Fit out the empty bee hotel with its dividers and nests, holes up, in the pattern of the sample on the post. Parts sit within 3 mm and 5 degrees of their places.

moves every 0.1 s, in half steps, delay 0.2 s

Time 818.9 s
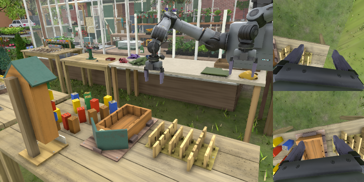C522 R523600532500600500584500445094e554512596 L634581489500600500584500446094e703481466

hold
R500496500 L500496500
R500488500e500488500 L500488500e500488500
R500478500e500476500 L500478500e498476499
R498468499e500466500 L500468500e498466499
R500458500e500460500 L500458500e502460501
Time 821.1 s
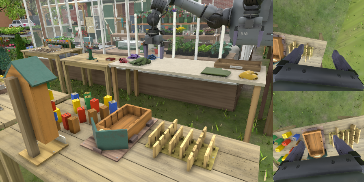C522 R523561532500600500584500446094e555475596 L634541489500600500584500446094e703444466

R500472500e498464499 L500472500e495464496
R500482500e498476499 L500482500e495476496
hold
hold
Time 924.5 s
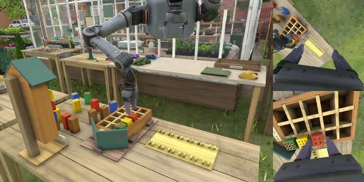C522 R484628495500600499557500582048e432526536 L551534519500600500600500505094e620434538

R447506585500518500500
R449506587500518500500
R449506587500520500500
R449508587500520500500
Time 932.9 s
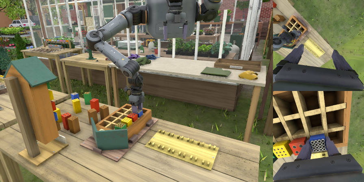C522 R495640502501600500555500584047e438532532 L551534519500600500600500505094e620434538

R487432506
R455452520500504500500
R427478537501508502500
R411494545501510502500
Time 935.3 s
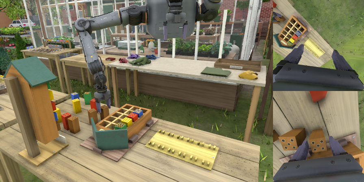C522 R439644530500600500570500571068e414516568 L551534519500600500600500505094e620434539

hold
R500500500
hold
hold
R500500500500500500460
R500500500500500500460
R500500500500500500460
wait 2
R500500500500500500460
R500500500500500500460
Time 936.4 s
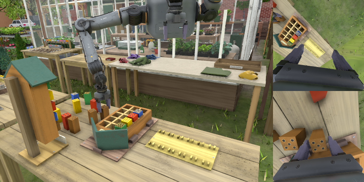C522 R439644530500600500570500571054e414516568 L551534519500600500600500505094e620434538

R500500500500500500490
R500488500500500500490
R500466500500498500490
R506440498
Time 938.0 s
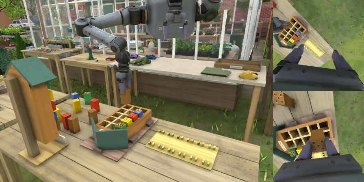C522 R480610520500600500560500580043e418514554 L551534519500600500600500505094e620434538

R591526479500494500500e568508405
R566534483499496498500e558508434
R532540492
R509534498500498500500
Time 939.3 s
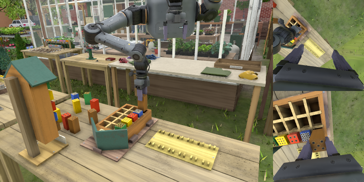C522 R503621514500600500554500584043e437523529 L551534519500600500600500505094e620434538

R498520501
R500520500
R500520500
R500522500
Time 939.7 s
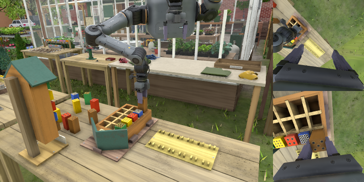C522 R503625515500600500554500584043e438525529 L551534519500600500600500505094e620434538

R500524500
R500524500
R500524500
R500524500
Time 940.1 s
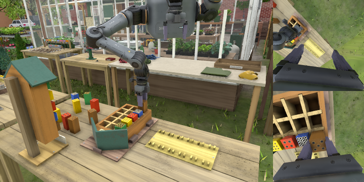C522 R503630515500600500554500584043e439528529 L551534519500600500600500505094e620434538

R499524498
R500524500
R500522500
R500518500
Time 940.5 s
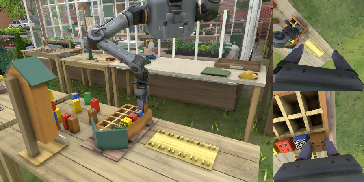C522 R503636514500600500554500584043e440531530 L551534519500600500600500505094e620434538

hold
R500502500
Re503496495
hold
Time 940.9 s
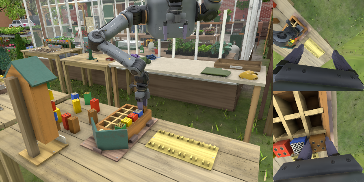C522 R503640514500600500554500584043e440532530 L551534519500600500600500505094e620434538

hold
R500500500500500500510
R500500500500500500505
hold
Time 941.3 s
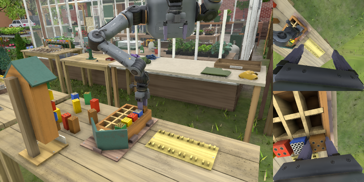C522 R503640514500600500554500584043e441532529 L551534519500600500600500505094e620434538

hold
hold
hold
R500494500
R500462500
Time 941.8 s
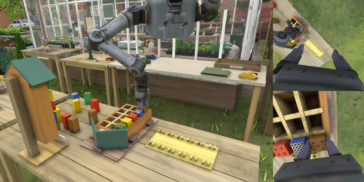C522 R503640514500600500554500584048e441532529 L551534519500600500600500505094e620434538

R495432504
R466444519500502500500
R437470537
R417490550
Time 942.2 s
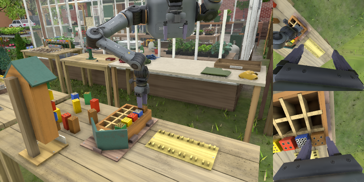C522 R502630515500600500554500584048e438528530 L551534519500600500600500505094e620434538

R411498552500502500500
R409500556500504500500
R410500554500504500500
R410502554
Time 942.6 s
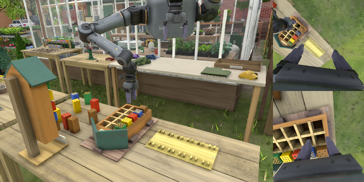C522 R483628526500600500556500583048e424522545 L551534519500600500600500504094e620434538

R410502554500502500500
R411502555500504500500
R410502554
R409502552500502500500
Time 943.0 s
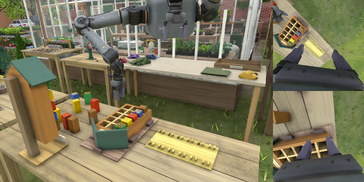C522 R463628538500600500558500582048e414513567 L551534519500600500600500504094e620434538

R410502554500504500500
R411502555e497460574
R410502554500502500500e503466572
R411502552500504500500e506468559
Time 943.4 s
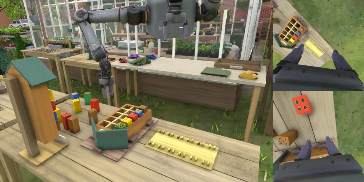C522 R443628550500600500560500580048e411502585 L551534519500600500600500505094e620434538

R410502554
R410502554500502500500
R410502554500502500500
R410504554500504500500
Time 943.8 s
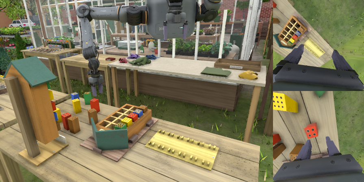C522 R422629562500600500561500579048e412495598 L551534519500600500600500505094e620435539

R411504552
R411504555500502500500e503496513
R410504554500504500500
R411504552
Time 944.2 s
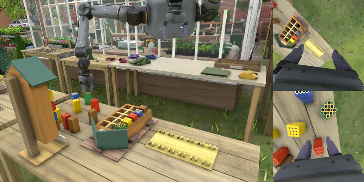C522 R402630574500600500563500578048e413491602 L551534519500600500600500505094e620435539

R411506552
R413506551500502503500
R419506549498504501500
R436508538
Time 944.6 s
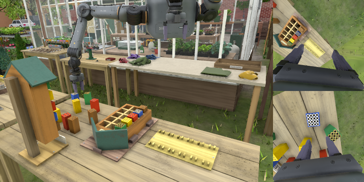C522 R382631586501600500564500577048e413492602 L551534519500600500600500505094e620434538

R454508526
R479504512
hold
R498500501
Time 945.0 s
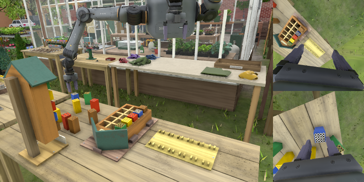C522 R370632594501600499565500576048e412497598 L551534519500600500600500505094e620434538

hold
R503504500501502502520
R508526501501508502500e496516472
R511548501500514500500e495540445
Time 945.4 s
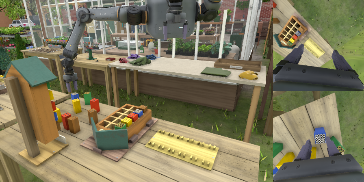C522 R369632594500600499566500575048e412498597 L551534519500600500600500505094e620434538

R508554501500510500500e496552434
R503546500
R503528500
R503510500500500500500
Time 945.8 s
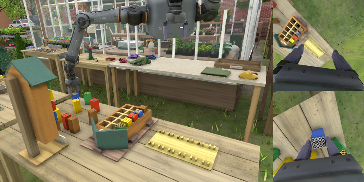C522 R371642594500600500571500571048e411505587 L551534519500600500600500505094e620434539

hold
hold
hold
hold
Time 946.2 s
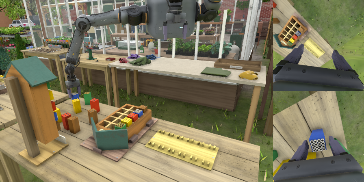C522 R371644594500600500571500571068e412510583 L551534519500600500600500504094e620434539

hold
hold
R498500501
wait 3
R499500498500500500460
R499500498500500500460
R500500500500500500460
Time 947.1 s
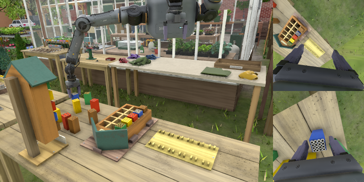C522 R371644595500600500571500571068e412510583 L551534519500600500600500505094e620434539

hold
R500498500500500500460
R500498500500500500460
R500500500500500500490
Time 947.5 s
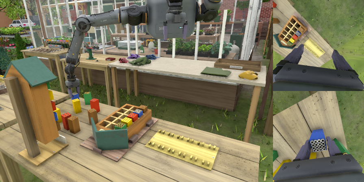C522 R371644595500600500571500571046e412510583 L551534519500600500600500505094e620434539

R500500500500500500490
R498488501500500500490
R498464501
R502438499e498430550 Le499500498
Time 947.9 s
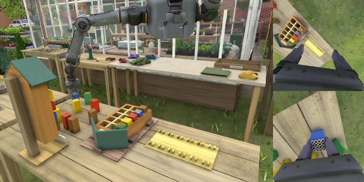C522 R371644594500600500571500571043e412509583 L551534519500600500600500505094e620434539

R506416495e504414550
R514408479500498500500
R530418454499496498500
R546436436500496497500
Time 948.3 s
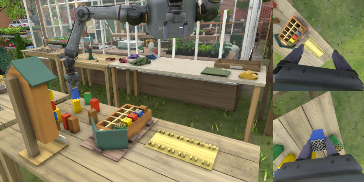C522 R372629594499600500571500571043e412495593 L551534519500600500600500505094e620434538

R553452425502496499500
R558464421500496500500
R559472420499496498500
R560476417499496498500
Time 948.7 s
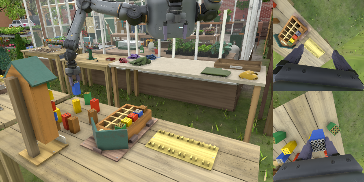C522 R382615579500600500568500573043e415480599 L551534519500600500600500505094e620434538

R561480416500496500500
R561484416500496500500
R561488416499496498500
R561490416499496498500
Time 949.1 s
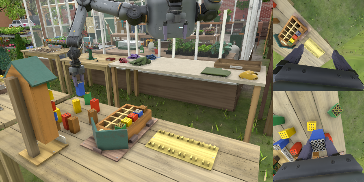C522 R396610561500600500566500575043e415477598 L551534519500600500600500505094e620434538

R561492416500496500500
R561494416500496500500
R563496415500496500500
R561496416500496500500
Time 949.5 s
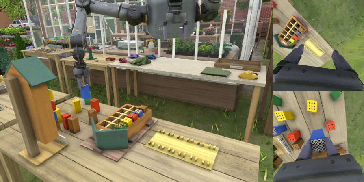C522 R409608542500600500564500577043e413482593 L551534519500600500600500505094e620434538

R561498416500496500500
R560500414500496500500
R560502414500496500500
R561504416500496500500
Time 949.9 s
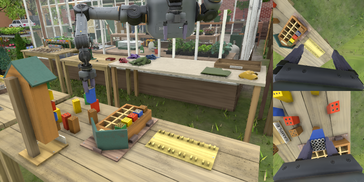C522 R423607523500600500561500579043e411494584 L551534519500600500600500505094e620434538

R563506415500496500500
R563508415500496500500e522560424
R561510416500496500500
R561510416500496500500
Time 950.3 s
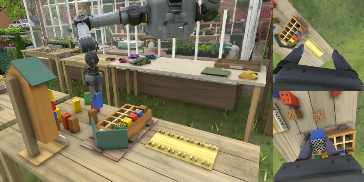C522 R437608504500600500558500581043e413510569 L551534519500600500600500505094e620434538

R562516420500496500500e543538415
R559522420498496501500e546516413
R555526421498496501500e551514416
R543532438e546520438
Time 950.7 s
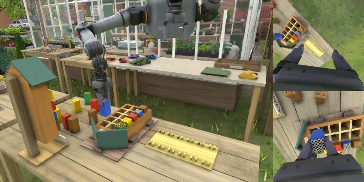C522 R451612485500600500556500583043e421521551 L551534519500600500600500505094e620434538

R525538467500498500500
R508532488
hold
R500502500
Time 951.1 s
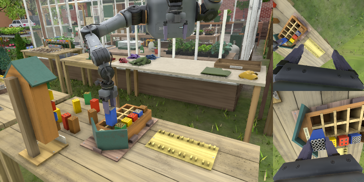C522 R459619474500600500554500584043e431525537 L551534519500600500600500505094e620434538

hold
hold
R499506498
R497512500
R500516500
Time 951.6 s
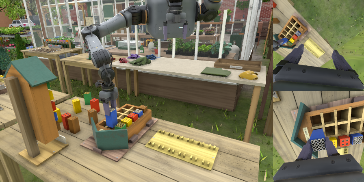C522 R459620474500600500554500584043e432525536 L551534519500600500600500505094e620434538

R501518502
R501520502
R500522500
R500522497499500498500
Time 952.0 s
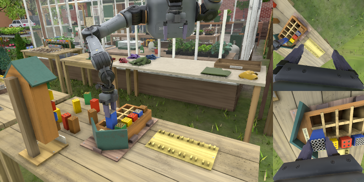C522 R459623474500600500554500584043e432527536 L551534519500600500600500505094e620434538

R500522500
R498524501
R500524500
R500524500
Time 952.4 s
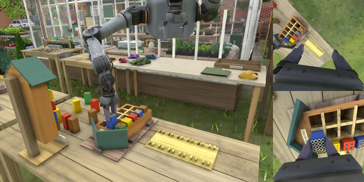C522 R459629474500600500554500584043e434529536 L551534519500600500600500505094e620434538

R500524500
R500524500
R500524500
R500522500
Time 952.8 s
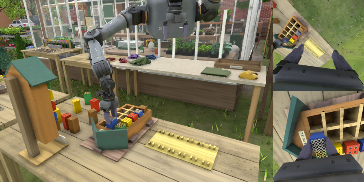C522 R459634474501600500554500584043e435532535 L551534519500600500600500505094e620434538

R500518500
R500510500
hold
hold
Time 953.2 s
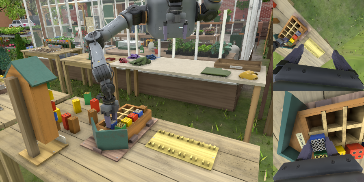C522 R459639474501600500554500584043e437534535 L551534519500600500600500505094e620434538

R500502500500500500510
R500502500500500500505
hold
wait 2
R500500500
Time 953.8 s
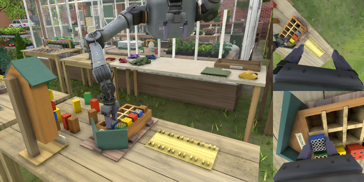C522 R459639474500600500554500584043e437534534 L551534519500600500600500505094e620434538

hold
hold
R500478500
R500442500
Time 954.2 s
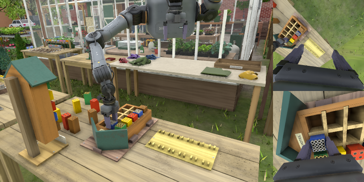C522 R459640474501600500554500584048e437534534 L551534519500600500600500505094e620434538

R486432514500504500500
R465456540500510500500
R448484567501514502500
R440498576502516499500
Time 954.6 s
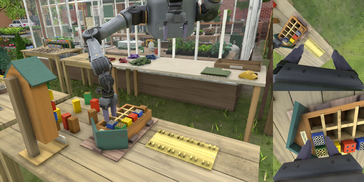C522 R457628476500600499556500583048e433530537 L551534518500600500600500505094e620434538

R436502576502518499500
R435506579500518500500
R437508578500518500500
R437508578500518500500
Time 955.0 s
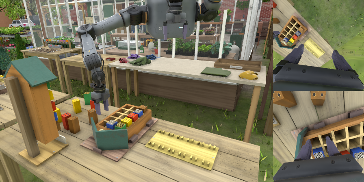C522 R443628493500600500566500575048e422524551 L551534519500600500600500504094e620434538

R437508575500518500500
R439512574500518500500
R448512564500514500500
R463512547500508500500
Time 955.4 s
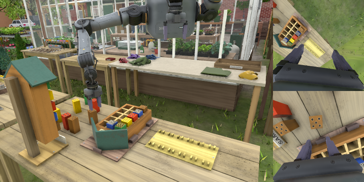C522 R429630510500600500576500565048e415516566 L551534519500600500600500505094e620434538

R477510526500504500500
R490506510
hold
hold
